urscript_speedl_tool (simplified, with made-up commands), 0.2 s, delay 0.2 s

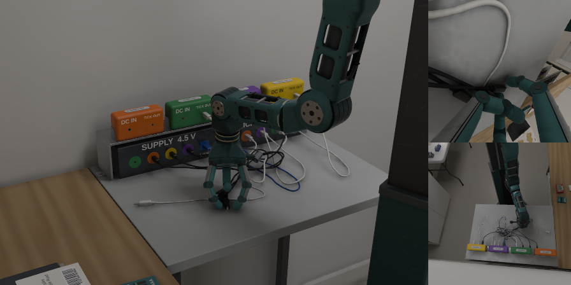R 35 734 1216, 0 83 -56, 1 -56 -83, 34, tips 0 30 107, 20 12 153, -19 11 152. Base. Camera 1563, 0 43 90, 100 0 0

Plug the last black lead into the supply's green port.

speedl(in_tool([0.000, -0.029, -0.022, 0.00, 0.00, 0.00]), a=5)
rq_move(207)
set_thumb([0.000, 0.000, 0.000])
set_index([-0.005, -0.004, -0.002])
set_middle([0.000, 0.000, 0.000])
set_base([0.000, 0.000, 0.00])
